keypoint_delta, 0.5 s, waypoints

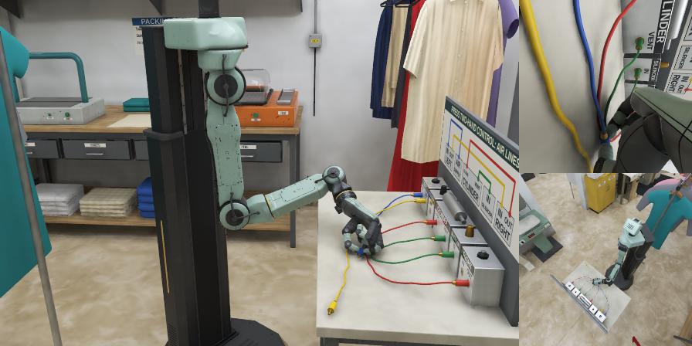R 275 696 1234, -31 62 -72, 91 0 -41, 0, tips 22 44 128, 24 73 131, 8 52 80, -13 49 72. Base. Camera 707, -1 34 94, 100 2 0

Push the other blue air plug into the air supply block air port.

R511466553568499477572500492t501509495i502489494m500501496r500502496 B500500500
